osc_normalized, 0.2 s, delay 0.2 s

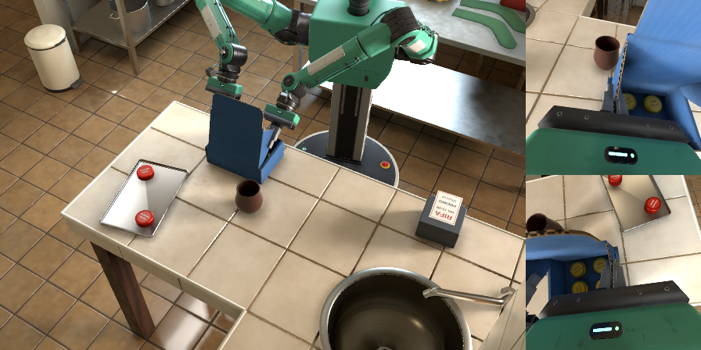R 609 -363 166, 59 -14 -80, -22 -98 1, 2. L 653 -171 131, 80 -21 -56, -26 -97 -1, 2. Base. Camera 1840 200 1404, -62 -21 -75, -29 96 -2

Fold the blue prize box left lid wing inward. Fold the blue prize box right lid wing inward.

[-0.070, 0.024, -0.080, -0.049, -0.247, -0.009, 1.00, -0.035, 0.005, -0.071, -0.072, -0.239, -0.003, 1.00, 0.000, 0.000, 0.000]
